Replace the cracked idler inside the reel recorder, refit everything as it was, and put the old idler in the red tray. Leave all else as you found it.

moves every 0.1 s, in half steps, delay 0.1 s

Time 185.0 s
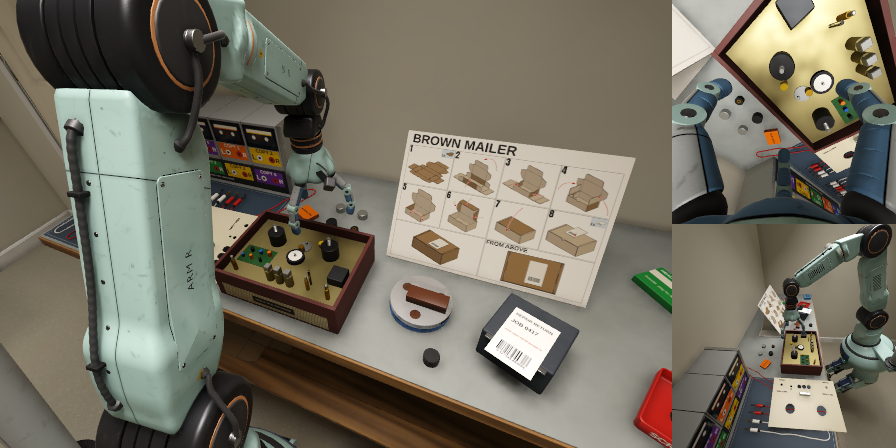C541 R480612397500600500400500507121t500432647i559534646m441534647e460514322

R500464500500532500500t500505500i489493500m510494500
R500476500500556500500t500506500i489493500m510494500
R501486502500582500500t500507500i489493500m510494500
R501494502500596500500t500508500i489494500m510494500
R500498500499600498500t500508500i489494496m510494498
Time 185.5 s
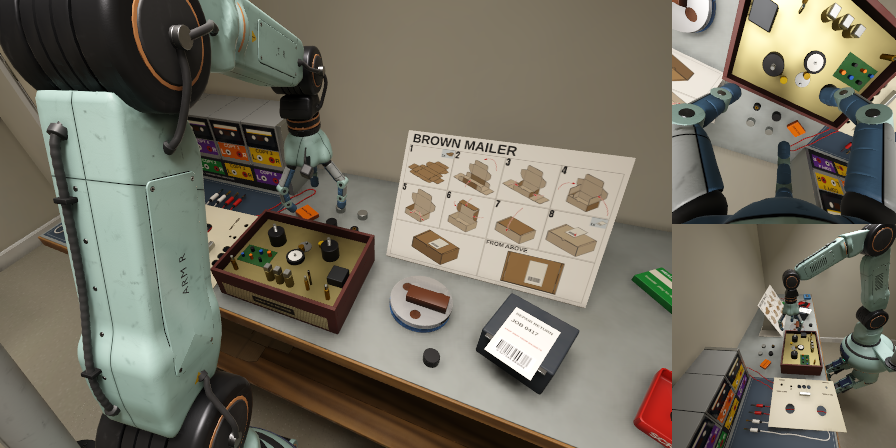C541 R480606398500600500421500561089t500442647i542524646m456525647e459513320

R500502500499602498500t500509500i490494491m510494494
R500508500500602500500t500509500i488493487m510494490
R500512500500602500500t500509499i490494490m511494488
R500518500500596500500t500512493i491495495m510494492
R500524500500586500500t500512490i493496499m510495496
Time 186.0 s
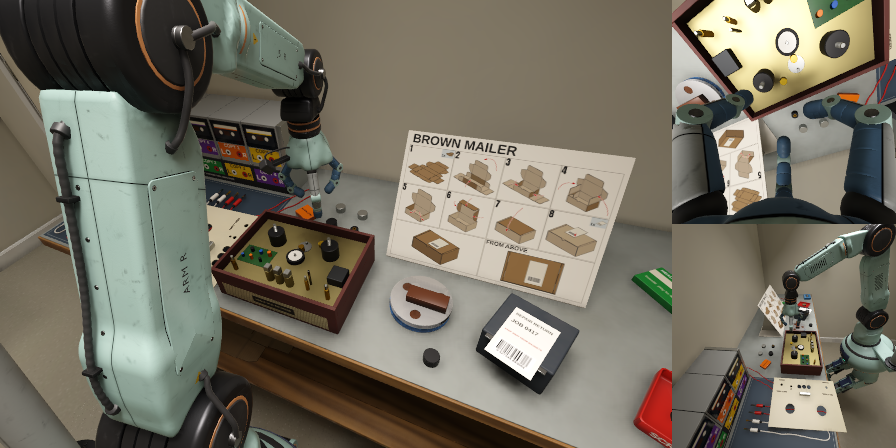C541 R480608398500600500502500600053t500457645i525515633m473515634e459513321

R500532500500574500500t500513488m503499499
R502540499499554498500t500511492m504498499
R500546500500528500500t500508496
R500548500500510500500t500506499
R500548500t500501501i498499498m502499499
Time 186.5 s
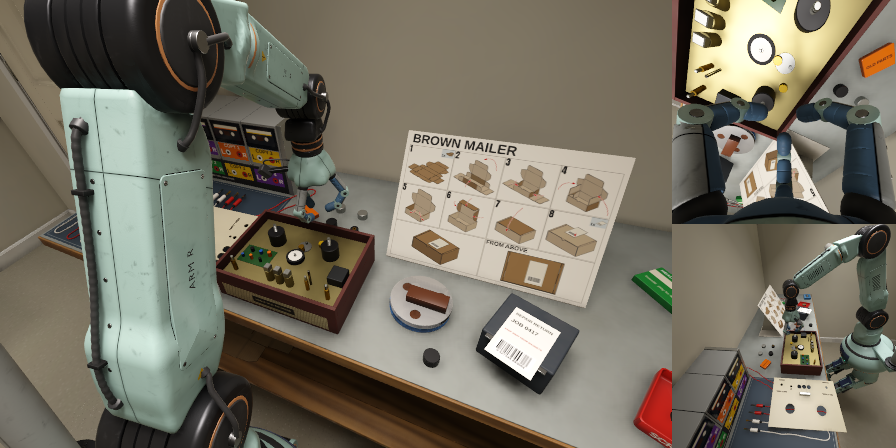C541 R480620398500600500543500590033t500474633i520512633m479512632e461515325

R499548498t500504498i486492491m513492492
R499550498t500502500i501500500m500500501
R500546500i504502502m497501502
R500538500i507504504
R500528500
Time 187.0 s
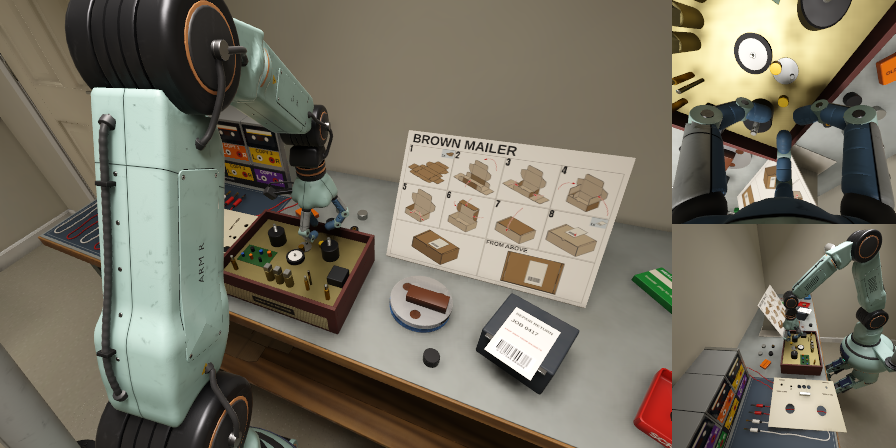C541 R480632398500600499543501590029t500476633i519511632m481511632e462518331

hold
R502504499
hold
R500500500
R500506500
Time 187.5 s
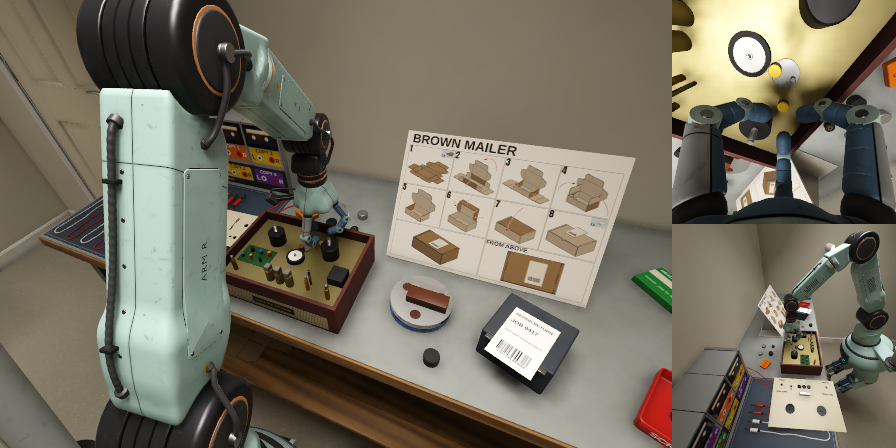C541 R481634397500600500543500590031t500476633i520511632m480511632e463519332

R499518498
R500528497
R500526500
R500522500
R500518500
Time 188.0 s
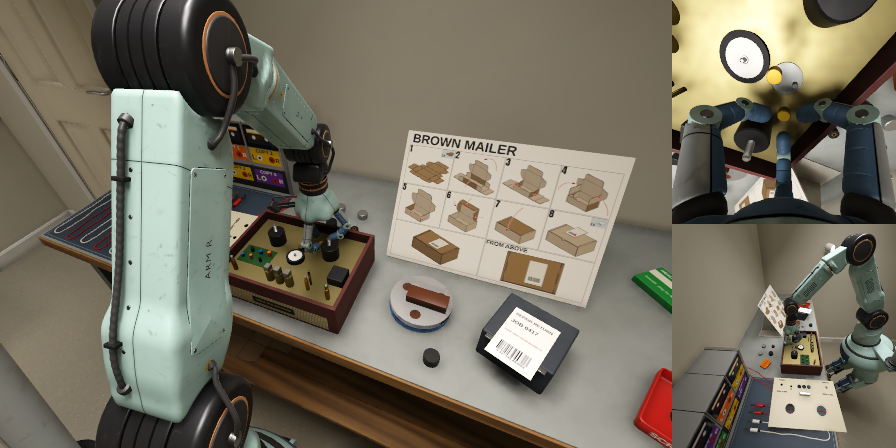C541 R480640397500600500543501590031t500476633i520511632m480511632e463521335

R499516498
R499510498
R500504500
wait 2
Rt500506499i496498500m504498500
hold
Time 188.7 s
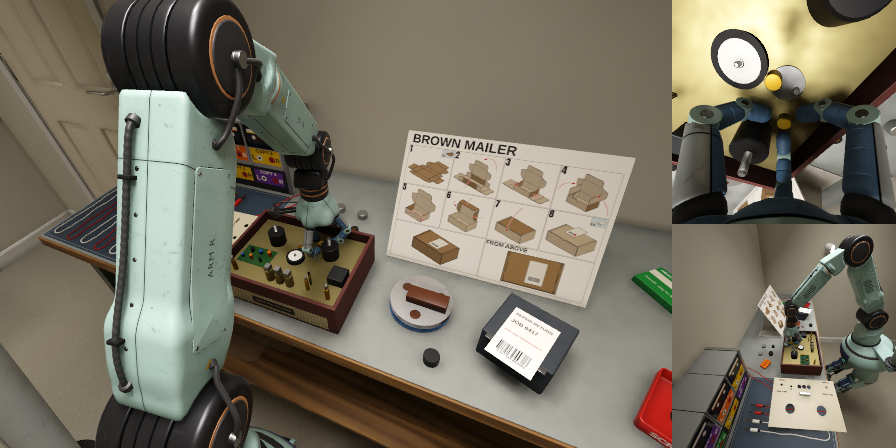C541 R480642397500600500543500590030t500476633i520511632m480511632e464521336

Rt500506500i496498500m504498500
Ri496497500m504498500
Rt500503500i496497500m504498500
Rt500503500i496498500m504498500
Rt500504500i495498500m504498500
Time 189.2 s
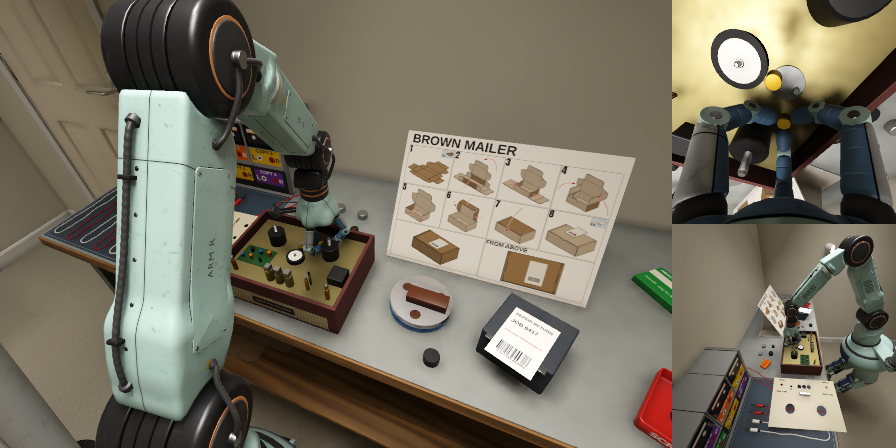C541 R480642397500600500543500590016t500484633i514508633m486508633e464521336

Rt500504500i495498500m504497500
Rt500505496i492495494m508495494
Rt500512490i483490484m518490484
Rt500519483i476486473m525486473
Ri476486475
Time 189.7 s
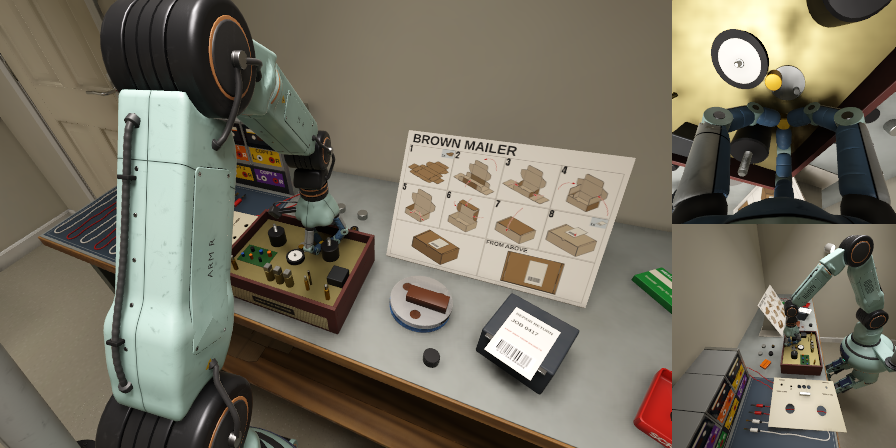C541 R480642397500600500543500590010t500487632i511506632m488507632e464521336

R500492500t500518485
R500468500i477485476
R501444502
R500428500
R496428498
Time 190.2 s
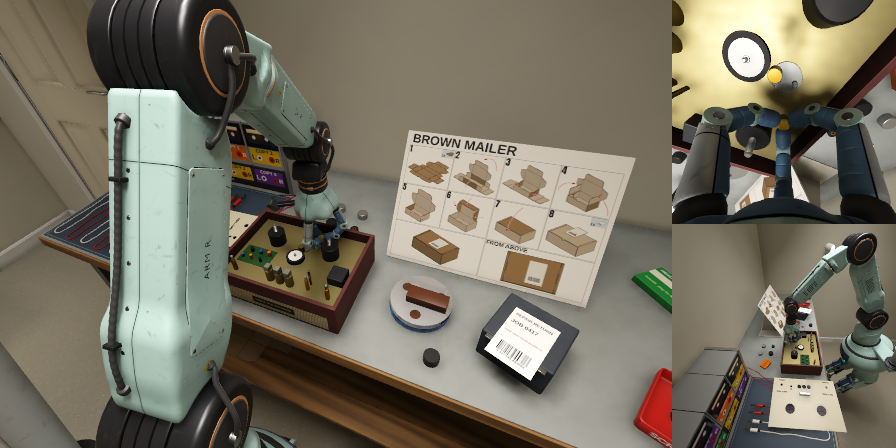C541 R481634397500600500543500590010t500487632i510507632m487506632e462518330

R488446494500500500500
R475472484
R448498467
R433520458
R444540465
